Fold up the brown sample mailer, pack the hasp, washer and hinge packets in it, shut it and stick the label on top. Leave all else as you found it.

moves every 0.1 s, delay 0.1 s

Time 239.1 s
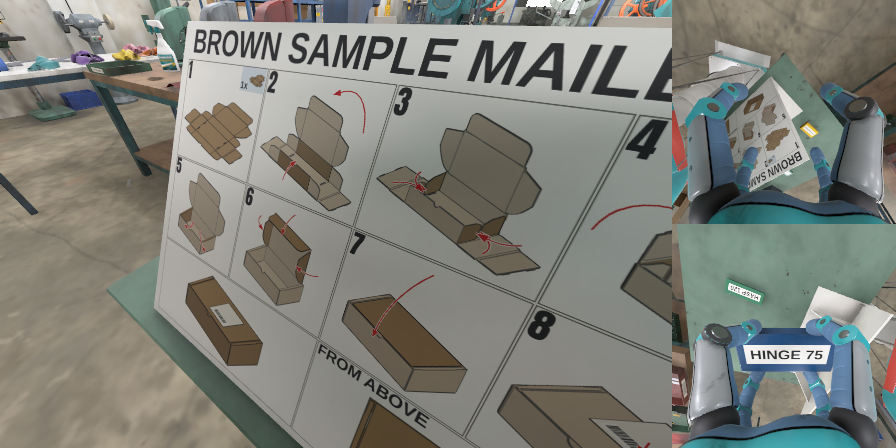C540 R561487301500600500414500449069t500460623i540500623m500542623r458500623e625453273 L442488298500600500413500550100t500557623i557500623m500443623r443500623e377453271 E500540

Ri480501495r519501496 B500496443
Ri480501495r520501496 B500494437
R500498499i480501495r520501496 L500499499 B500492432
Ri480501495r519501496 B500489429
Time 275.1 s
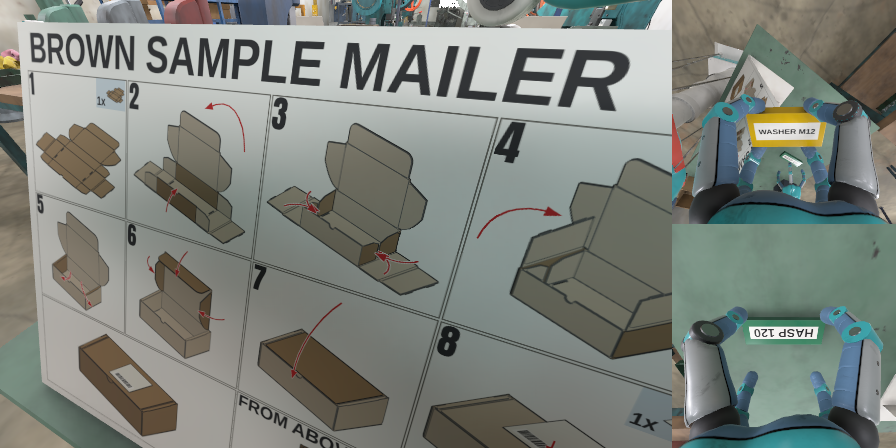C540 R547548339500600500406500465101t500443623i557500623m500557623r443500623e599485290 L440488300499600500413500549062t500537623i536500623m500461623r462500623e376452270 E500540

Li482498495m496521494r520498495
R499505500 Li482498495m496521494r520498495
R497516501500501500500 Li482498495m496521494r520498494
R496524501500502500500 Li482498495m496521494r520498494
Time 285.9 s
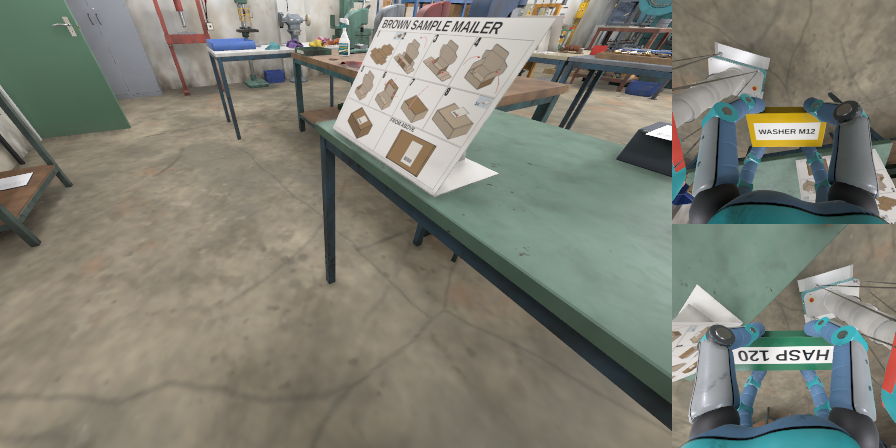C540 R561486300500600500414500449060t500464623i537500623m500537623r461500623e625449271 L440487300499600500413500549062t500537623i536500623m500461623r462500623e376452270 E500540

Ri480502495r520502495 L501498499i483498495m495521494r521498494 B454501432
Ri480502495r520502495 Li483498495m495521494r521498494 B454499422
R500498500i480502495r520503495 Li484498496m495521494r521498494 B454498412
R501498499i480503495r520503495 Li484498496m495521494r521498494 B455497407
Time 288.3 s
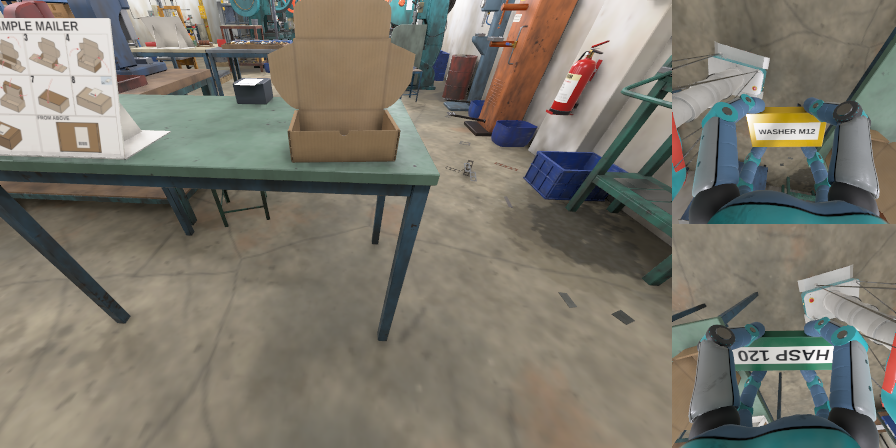C540 R562486300500600500414500450060t500464623i537500623m500537623r461500623e625449272 L440487300499600500413499549062t500537623i536500623m500461623r462500623e376452271 E500540

Ri480503494r520503494 L497500503i484498496m495521494r521498494 B535473522
R497499503i480503494r520503494 Li484498496m495521494r521498494 B545474522
Ri480503495r520503495 Li484498496m495521494r521498494 B553475522
Ri480503495r520503495 Li484498496m494521494r521498494 B558476522
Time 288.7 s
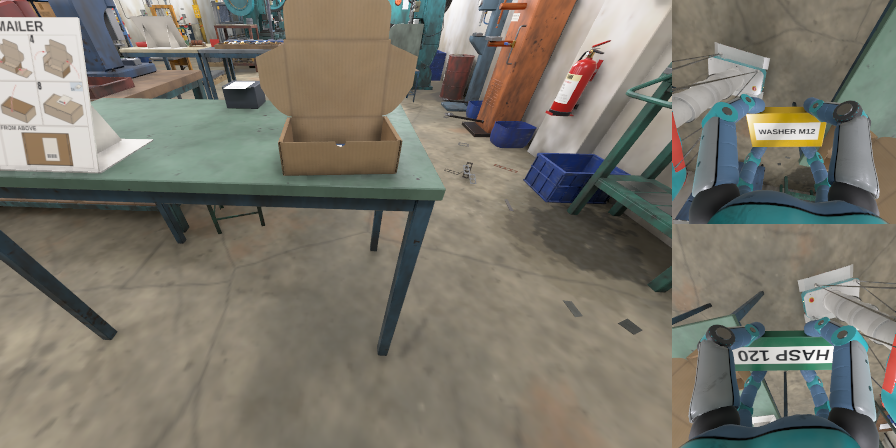C540 R561486300500600500414500449060t500464623i537500623m500537623r461500623e625449272 L440487300499600500413500549062t500537623i536500623m500461623r462500623e376452270 E500540

Ri480503495r520503495 Li484498496m494521494r521498494 B561477523
Ri480503495r520503495 Li484498496m494521494r521498494 B562478523
Ri480503495r520503495 L500499499i484498496m494521494r521498494 B558479523
Ri480503495r520503495 Li484498496m494521494r521498494 B551480523
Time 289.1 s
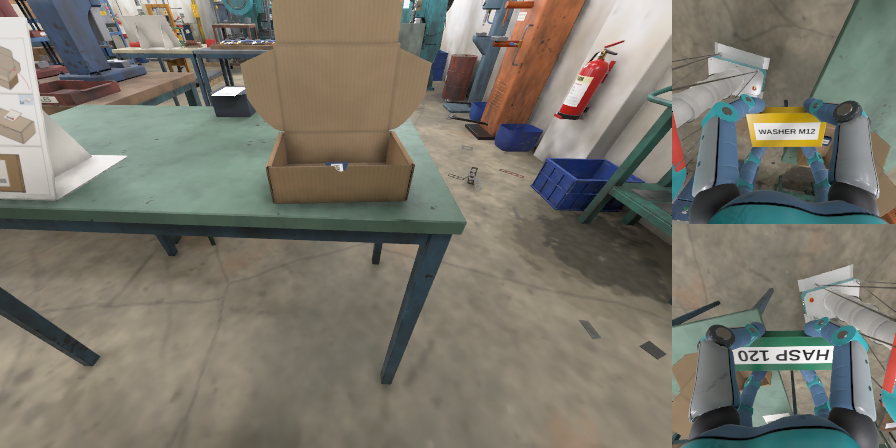C540 R561487300500600499414500449060t500464623i537500623m500537623r461500623e625449271 L440487300499600499413500549062t500537623i536500623m500461623r462500623e376451269 E500540

Ri480503495r520503495 Li484498496m494521494r521498494 B543480524
Ri480503495r520503495 Li484498496m494521494r521498494 B533481524
Ri480503495r520503495 Li484498496m494521494r521498494 B521481524
Ri480503495r520503495 Li484498496m494521494r521498494
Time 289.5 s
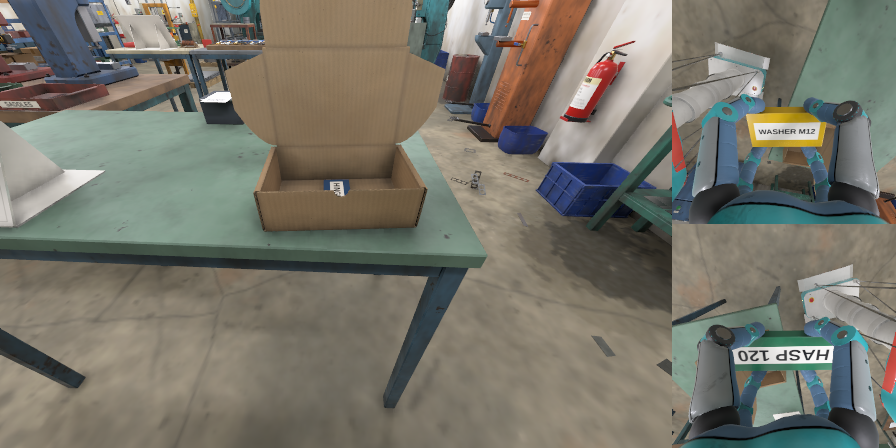C541 R561487300500600499414500449060t500464623i537500623m500537623r461500623e625449271 L440487300499600499413500549062t500537623i536500623m500461623r462500623e376451269 E500540

Ri480503495r520503495 Li484498496m494521494r521498494
Ri480503495r520503495 Li484498496m494521494r521498494
Ri480503495r520503495 Li484498496m494521494r521498494
Ri480503495r520503495 Li484498496m494521494r521498494
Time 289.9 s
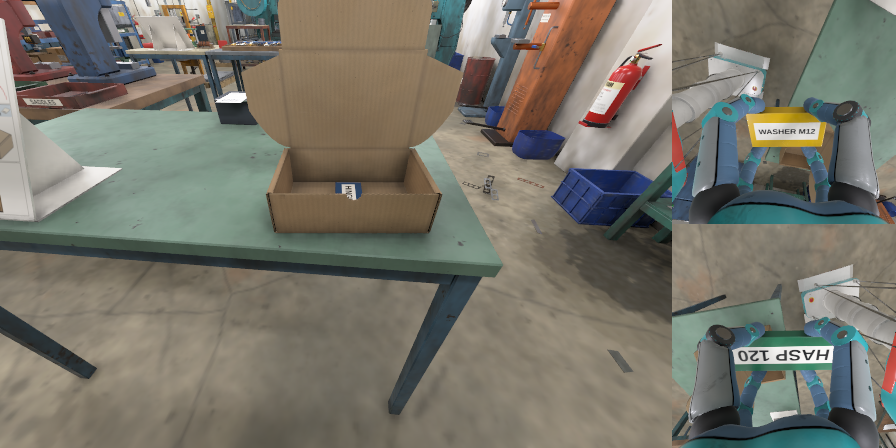C540 R561486300500600500414500450060t500464623i537500623m500537623r461500623e625449272 L440487300499600500413500549062t500537623i536500623m500461623r462500623e376452270 E500540

Ri480503495r520503495 Li484498496m494521494r521498494
Ri480503495r520503495 Li484498496m494521494r521498494
Ri480503495r520503495 Li484498496m494521494r521498494
Ri480503495r520503495 Li484498496m494521494r521498494
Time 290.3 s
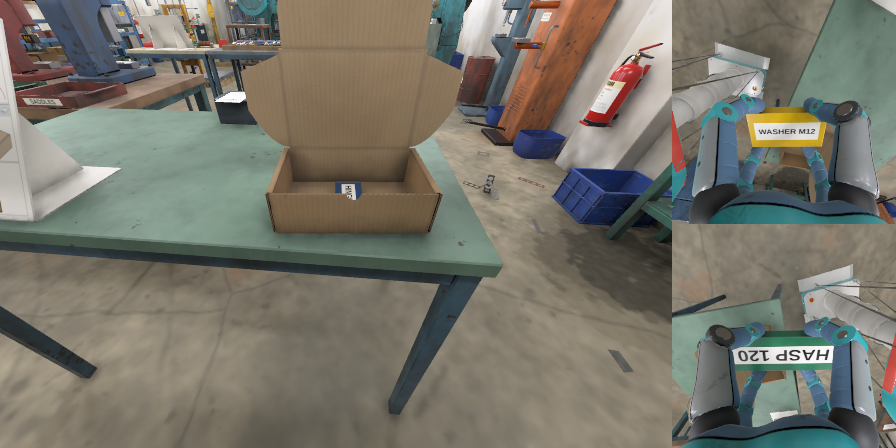C540 R561486300500600500414500449060t500464623i537500623m500537623r461500623e625449272 L440487300499600500413500549062t500537623i536500623m500461623r462500623e376452270 E500540

Ri480503495r520503495 Li484498496m494521494r521498494
R496501503500499500500i480503495r520503495 Li484498496m494521494r521498494 B500500500
R482511518500497500500i480503495r520503495 Li484498496m494521494r521498494
R469522535500494500500i480503495r520503495 Li484498496m494521494r521498494
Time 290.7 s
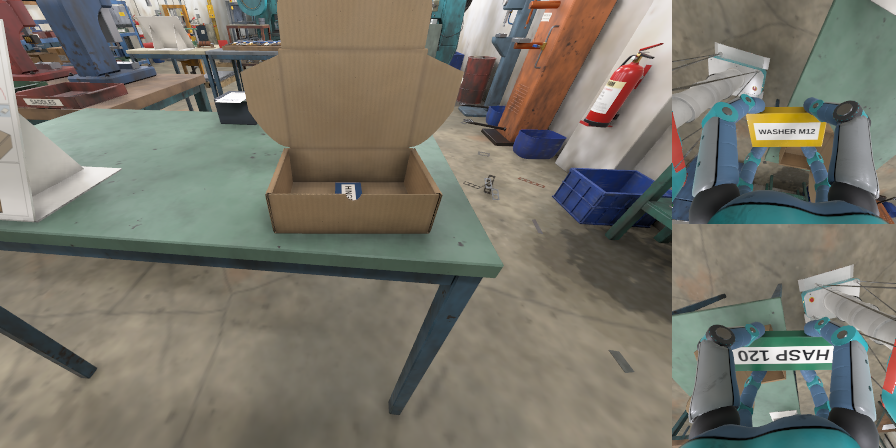C540 R558489304500600500415500448060t500464623i537500623m500537623r461500623e622451275 L440487300499600500413500549062t500537623i536500623m500461623r462500623e376452270 E500540

R464529540500493500500i480503495r520503495 Li484498496m494521494r521498494
R466531537501493500500i480503495r520503495 Li484498496m494521494r521498494
R468534535501494500500i480503495r520503495 Li484498496m494521494r521498494
R470536533501494500500i480503495r520503495 L501498499i484499496m494521494r521498494
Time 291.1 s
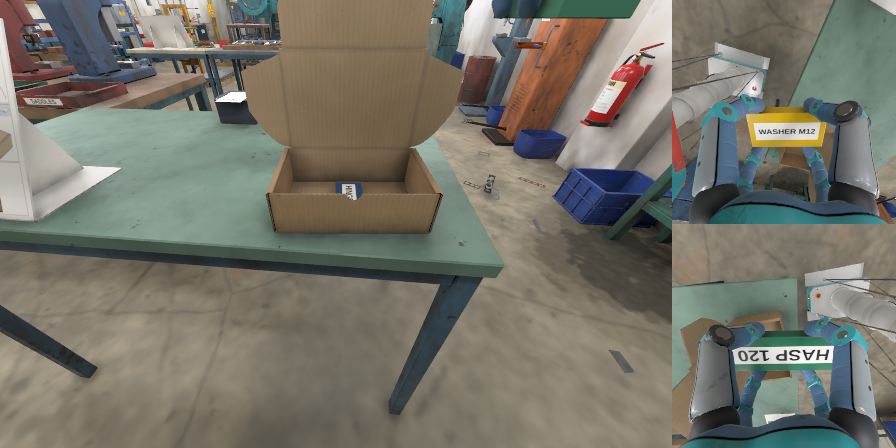C540 R543502321500600499420500440060t500464623i537500623m500537623r461500623e606459288 L440487300499600500413500549062t500537623i536500623m500461623r462500623e376452270 E500540

R472539531501494500500i480503495r520503495 Li484499496m494521494r521498494
R474542528501495500500i480503495r520503495 Li484499496m494521494r521498494
R476545526501495500500i480503495r520503495e466522512 Li484499496m494521494r521498494
R478549524501495500500i480503495r520503495e465524510 Li484499496m494521494r521498494
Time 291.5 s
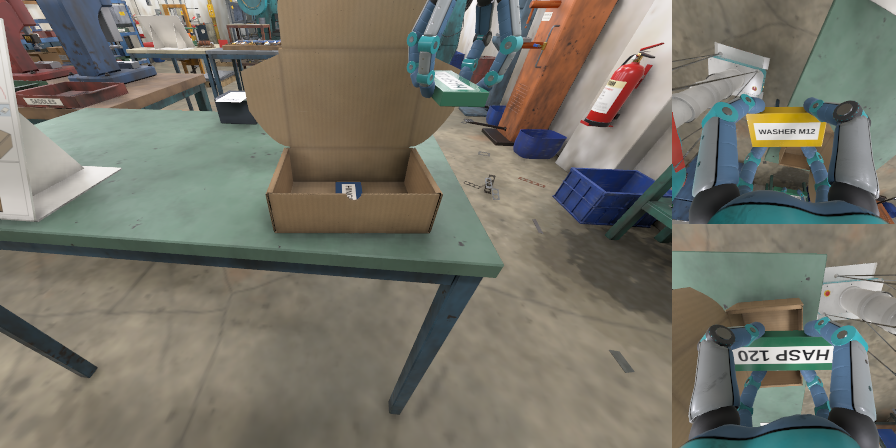C540 R532521334500600499425500433060t500464623i537500623m500537623r461500623e591469294 L440487300499600500413500549062t500537623i536500623m500461623r462500623e376451270 E500540

R479551523501496500500i480503495r520503495e466527506 Li484499496m494521494r521498494
R483548519501496500500i480503495r520504495e469525503 Li484499496m494521494r521498494
R491528510i480503495r520504495e480516502 Li484499496m494521494r521498494
R497508502i480504494r520504495 Li484499496m494521494r521498494
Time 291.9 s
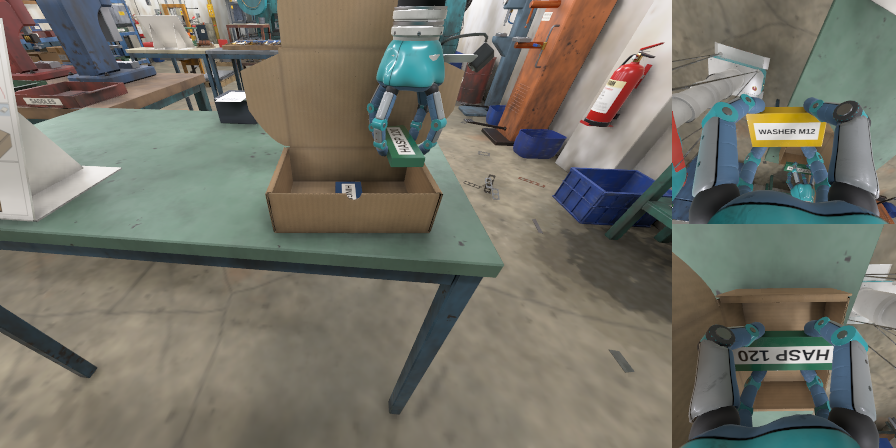C540 R525540342500600499429500429060t500464623i537500623m500537623r461500623e579479295 L440487300499600500413500549062t500537623i536500623m500461623r462500623e377451270 E500540

R500498499i480504494r520504495 Li484499496m494521494r521498494
R500497499i480504495r520504495 L500498498i484499496m494521494r521498494
R499502500i480504495r520504495 Li484499496m494521494r521498494
R499520499i480504495r520504495 Li484499496m494521494r521498494
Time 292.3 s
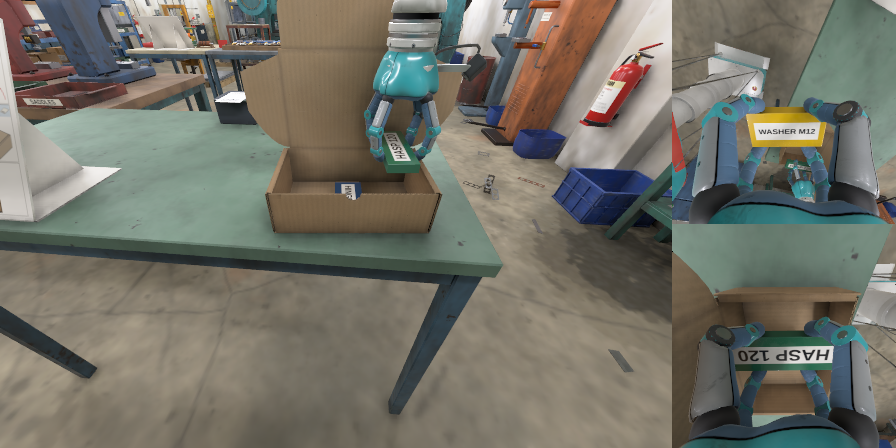C540 R524541342500600500429500430060t500464623i537500623m500537623r461500623e578480296 L440487300499600500413500549062t500537623i536500623m500461623r462500623e376452270 E500540

R500536498i480504495r520504495 Li484499496m494521494r521498494
R500538498i480504495r520504495 Li484499496m494521494r521498494
R500532499i480504494r520504495 Li484499496m494521494r521498494
R500525499i480504494r520504495 Li484499496m494521494r521498494
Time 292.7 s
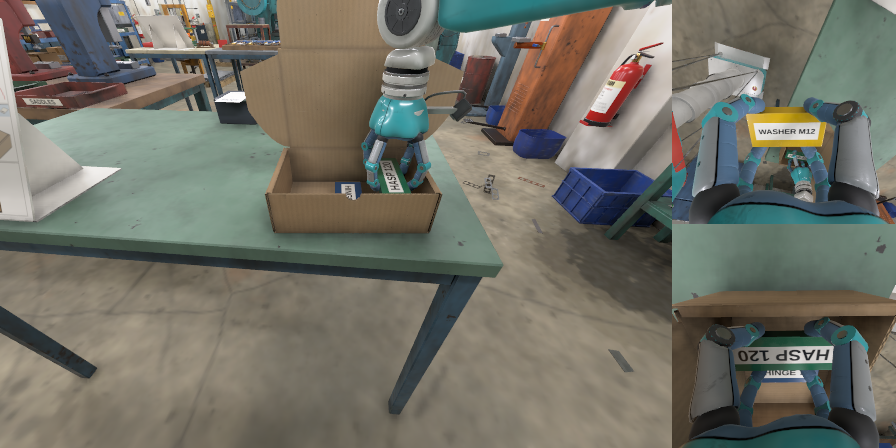C540 R524557342500600500429500430060t500464623i537500623m500537623r461500623e576488294 L440487300499600500413500549062t500537623i536500623m500461623r462500623e376452270 E500540

R501519498i480504494r520504495 Li484499496m494521494r521498494
R500513499i480504495r520504495 Li484499496m494521494r521498494
R501509499t500509498i486503497m500486497r514503497 Li484499496m494521494r521498494
R501504499t500503499i496501499m500496499r504501499 Li484499496m494521494r521498494
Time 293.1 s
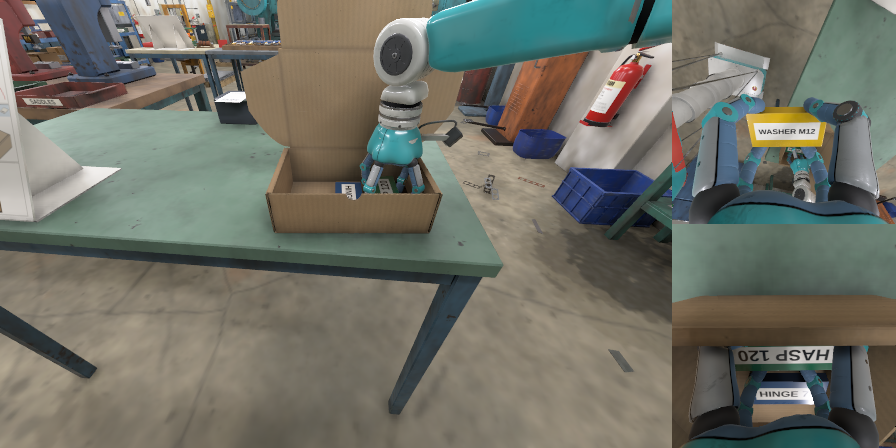C540 R524564342500600500429500430060t500464623i537500623m500537623r461500623e574493293 L440487300499600500413500549062t500537623i536500623m500461623r462500623e376452270 E500540

Rt500499500i501500500m500501500r499500500 Li484499496m494521494r521498494
Rt500498500i502500500m500502500r498500500 Li484499496m494521494r521498494
Rt500497500i503500500m500503500r497500500 Li484499496m494521494r521498494
Rt500495500i504500500m500505500r496500500 Li484499496m494521494r521498494
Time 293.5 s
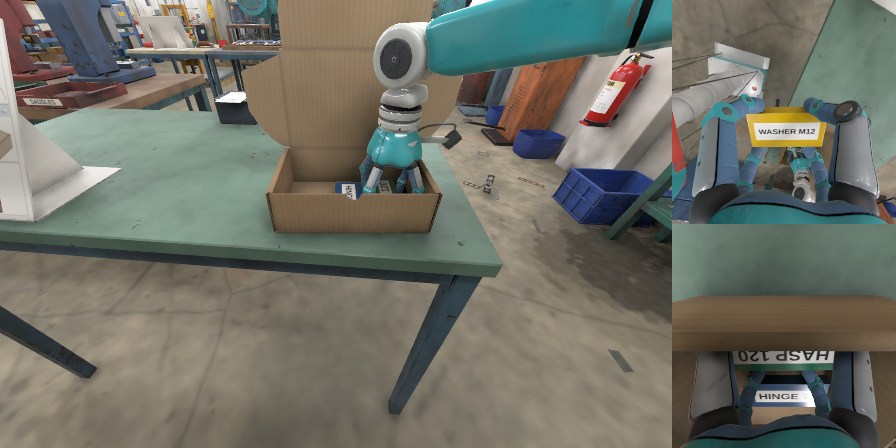C540 R524564342500600500429500429064t500462623i540500623m500539622r459500623e574493293 L440487300499600500413500549062t500537623i536500623m500461623r462500623e376452270 E500540

Rt500487500i512500500m500512500r488500500 Li484499496m494521494r521498494
R501500499t500485499i513500500m500514500r487500500 Li484499496m494521494r521498494
Rt500486499i513500500m500514500r487500500 Li484499496m494521494r521499494
Rt500490499i509500500m500510500r490500500 Li484499496m494521494r521499494
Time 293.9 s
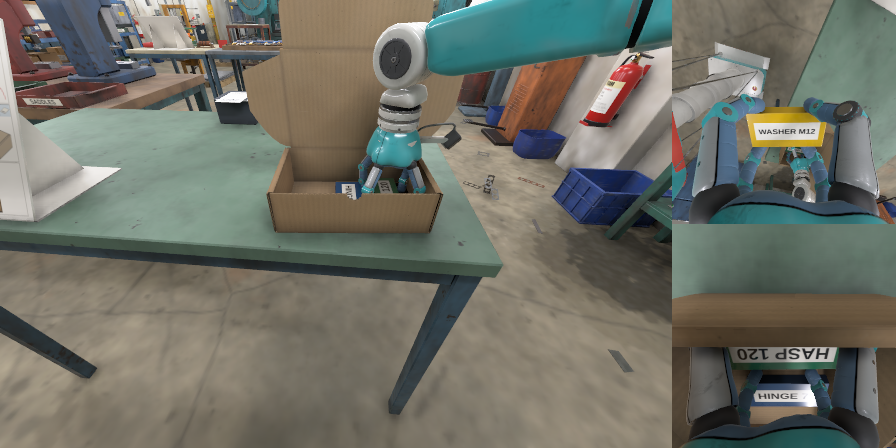C540 R524564342500600500429500429087t500449623i551500623m500550623r449500623e574493293 L440487300499600500413500549062t500537623i536500623m500461623r462500623e376452270 E500540

Ri503500500 Li484499496m494521494r521499494
Rt500499500m500502500r498500500 Li485499496m494521494r521499494
Rt500509500i491500500m500491500r510500500 Li485499496m494521494r521499494
Rt500515499i483500499m500481499r519500499 Li485499496m494521494r521499494
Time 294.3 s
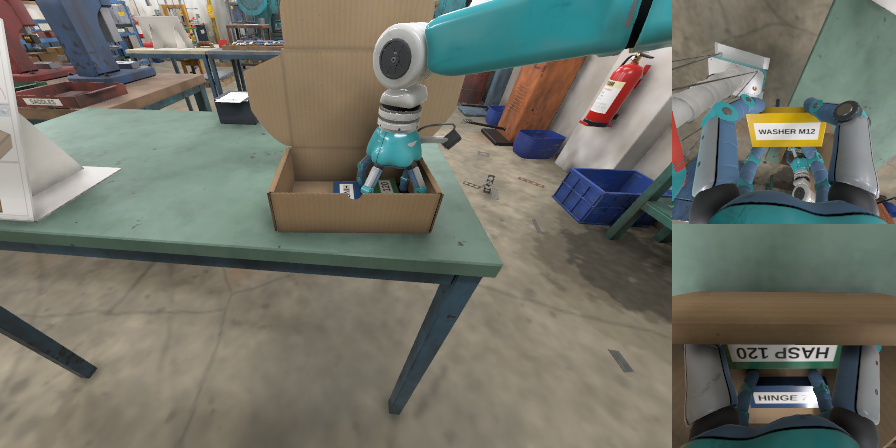C540 R524564342500600500429500429092t500447623i553500623m500553623r446500623e574493293 L440487300499600500413500549062t500537623i536500623m500461623r462500623e376452270 E500540

Rt500519499i476500498m500474498r526500498 Li484499496m494521494r521499494
R501499499t500514499i480500498m500478498r521500498 Li484499496m494521494r521499494
R500493499t500492501i509500501m500511501r491500501 Li485499496m494521494r521499494
R500486499t500488501i513500501m500515501r485500501 Li485499496m494521494r521499494
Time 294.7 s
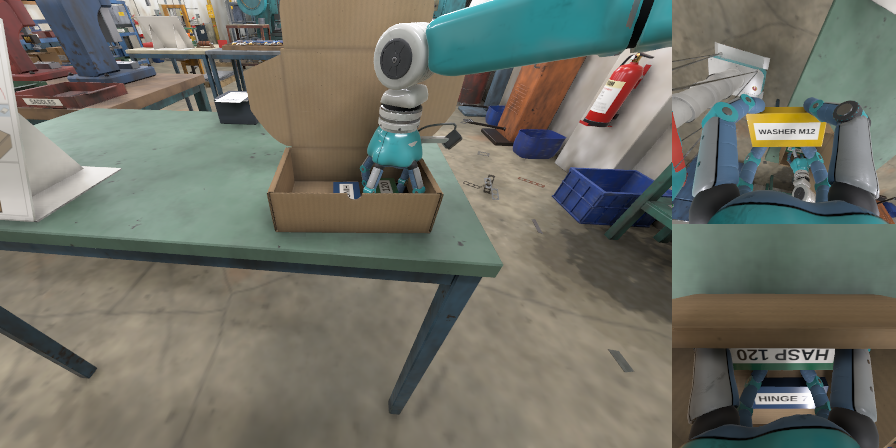C540 R524564342500600500429500430065t500460623i540500623m500538623r461500623e574492293 L440487300499600500413500549062t500537623i536500623m500461623r462500623e376452270 E500540

R500483499t500487500i514500500m500517500r484500500 Li485499496m494521494r521499494
R500490499t500494500i507500500m500508500r493500500 Li485499496m494521494r521499494
Rt500499500i501500500m500501500r499500500 Li485499496m494521494r521499494
Rt500501500i498500500r502500500 Li485499496m494521494r521499494
